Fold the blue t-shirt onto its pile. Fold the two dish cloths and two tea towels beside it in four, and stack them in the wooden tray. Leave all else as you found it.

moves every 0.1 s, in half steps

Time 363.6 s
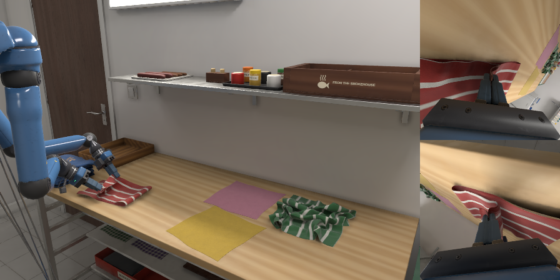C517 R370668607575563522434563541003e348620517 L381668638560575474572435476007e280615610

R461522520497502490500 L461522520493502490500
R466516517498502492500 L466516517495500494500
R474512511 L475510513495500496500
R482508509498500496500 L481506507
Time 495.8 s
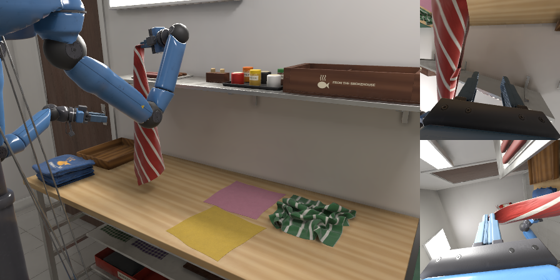C517 R430509620429518569513598487003e444567550 L376592640587523543456500590050e302596540

hold
hold
hold
hold
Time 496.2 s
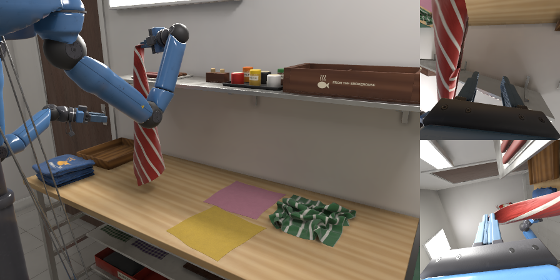C517 R430509620429518569513598487003e444567550 L376592640587523543456500590050e302596540

L503496489502496499500
L508492476501494497497
L515490463499492498500
L520486456502488499500
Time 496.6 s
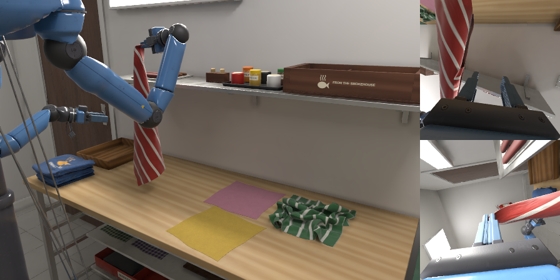C517 R430509621429518568513598487003e444567550 L378590635585522548451500587048e298595536

L527484452502484499500
L533484451501484497494
L534484457503486496500
L533486467503486496500
